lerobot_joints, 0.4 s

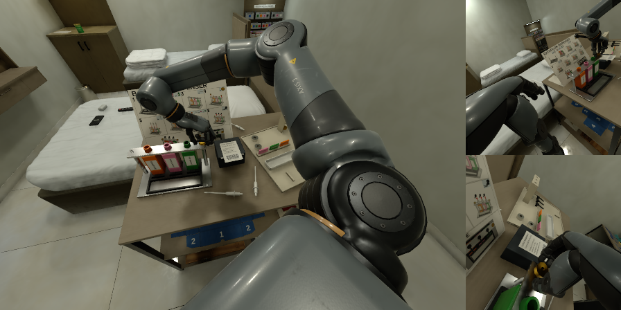R joints 103 54 -109 79 -77 105 -22, 533 -223 158, 0 1 -100, -52 -85 -1, 31, tips 17 23 124, 26 70 125, 6 70 124, -13 41 67. L joints 54 64 -12 70 105 -95 -24, 617 356 303, -16 -30 -94, -68 72 -11, 96, tips 17 13 122, 29 -106 123, 6 -107 125, -18 -107 121. Torso joints 611. Base. Head -38 48. Camera 113 -48 565, 53 -41 -74, -61 -79 0
{"right_j1.pos": 102.7, "right_j2.pos": 54.1, "right_j3.pos": -108.6, "right_j4.pos": 79.3, "right_j5.pos": -76.8, "right_j6.pos": 104.9, "right_j7.pos": -21.6, "right_grip.pos": 32, "right_thumb_x.pos": 16.6, "right_thumb_y.pos": 22.9, "right_thumb_z.pos": 123.9, "right_index_x.pos": 25.7, "right_index_y.pos": 70.4, "right_index_z.pos": 124.6, "right_middle_x.pos": 5.6, "right_middle_y.pos": 70.4, "right_middle_z.pos": 124.1, "right_ring_x.pos": -13.1, "right_ring_y.pos": 40.6, "right_ring_z.pos": 66.6, "left_j1.pos": 54.2, "left_j2.pos": 63.8, "left_j3.pos": -12.1, "left_j4.pos": 70.2, "left_j5.pos": 105.1, "left_j6.pos": -95.4, "left_j7.pos": -23.6, "left_grip.pos": 100, "left_thumb_x.pos": 16.9, "left_thumb_y.pos": 12.7, "left_thumb_z.pos": 121.9, "left_index_x.pos": 29.1, "left_index_y.pos": -106.0, "left_index_z.pos": 123.5, "left_middle_x.pos": 5.6, "left_middle_y.pos": -106.9, "left_middle_z.pos": 124.6, "left_ring_x.pos": -18.0, "left_ring_y.pos": -107.0, "left_ring_z.pos": 121.0, "t1.pos": 611.4, "forward.pos": 0.0, "left.pos": 0.0, "turn_left.pos": 0.0, "pan.pos": -38.0, "tilt.pos": 48.0}

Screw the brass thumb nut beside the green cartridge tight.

{"right_j1.pos": 109.3, "right_j2.pos": 64.4, "right_j3.pos": -110.2, "right_j4.pos": 101.9, "right_j5.pos": -97.8, "right_j6.pos": 89.3, "right_j7.pos": -53.6, "right_grip.pos": 32, "right_thumb_x.pos": 16.7, "right_thumb_y.pos": 23.0, "right_thumb_z.pos": 123.9, "right_index_x.pos": 25.7, "right_index_y.pos": 70.1, "right_index_z.pos": 124.7, "right_middle_x.pos": 5.6, "right_middle_y.pos": 70.5, "right_middle_z.pos": 124.1, "right_ring_x.pos": -13.2, "right_ring_y.pos": 40.6, "right_ring_z.pos": 66.7, "left_j1.pos": 54.2, "left_j2.pos": 63.8, "left_j3.pos": -12.1, "left_j4.pos": 70.4, "left_j5.pos": 105.1, "left_j6.pos": -95.3, "left_j7.pos": -23.5, "left_grip.pos": 100, "left_thumb_x.pos": 16.8, "left_thumb_y.pos": 12.6, "left_thumb_z.pos": 122.0, "left_index_x.pos": 29.1, "left_index_y.pos": -106.0, "left_index_z.pos": 123.5, "left_middle_x.pos": 5.6, "left_middle_y.pos": -106.9, "left_middle_z.pos": 124.6, "left_ring_x.pos": -18.0, "left_ring_y.pos": -107.0, "left_ring_z.pos": 121.0, "t1.pos": 611.3, "forward.pos": 0.0, "left.pos": 0.0, "turn_left.pos": 0.0, "pan.pos": -37.9, "tilt.pos": 48.0}
